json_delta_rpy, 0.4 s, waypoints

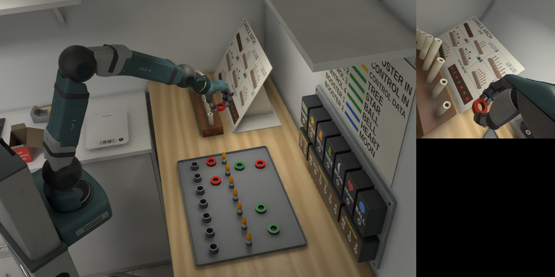R 644 -68 155, 13 -2 -99, 98 -13 14, 27, tips 15 25 124, 24 68 126, 7 66 125. Base. Camera -260 -1078 1131, 49 59 -64, 73 -68 -7

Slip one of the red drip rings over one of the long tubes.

{"arm": {"position": {"x": 45.9, "y": 94.0, "z": 30.4}, "rotation": {"roll": -0.3, "pitch": -4.1, "yaw": 9.1}, "grip": 0.13, "thumb": {"thumb_x": 1.0, "thumb_y": 9.9, "thumb_z": -2.0}, "index": {"index_x": -1.0, "index_y": -6.0, "index_z": -2.0}, "middle": {"middle_x": 0.0, "middle_y": -4.0, "middle_z": -2.0}}, "base": {"forward": -0.2, "left": 0.0, "turn_left": 0.0}}
